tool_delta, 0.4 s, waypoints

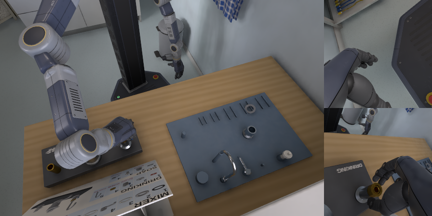R -139 594 230, 1 100 0, 49 -1 87, 33, tips 15 23 125, 24 70 125, 6 71 125, -10 40 66, -21 39 60. L 76 1070 943, -28 87 40, -50 -49 72, 96, tips 15 12 123, 21 -106 124, 4 -106 125, -13 -107 122, -28 -104 102. Base. Camera 1505, 0 86 50, 100 0 0

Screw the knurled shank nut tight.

R498501501501500500499t499501500i500500500m500500500r500500500l500500500 L500500500500500500500 B500500500
